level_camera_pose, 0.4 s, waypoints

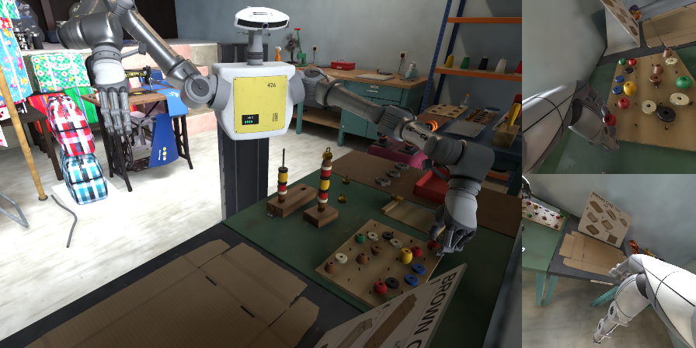R -338 227 741, 0 100 0, 34 0 -94, 104, tips 9 -10 133, 25 112 135, 7 113 135, -11 113 131. L 426 485 586, -22 97 6, 23 0 97, 11, tips 17 -31 122, 18 -70 123, 7 -47 75, -11 -44 67. Base. Camera 1305, 1 44 90, 100 -1 0
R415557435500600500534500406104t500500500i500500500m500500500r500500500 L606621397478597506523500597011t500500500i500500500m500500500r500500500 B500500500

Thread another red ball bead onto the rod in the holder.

L604606398478597507528499596000t500494498i501506498m500500496r500500496
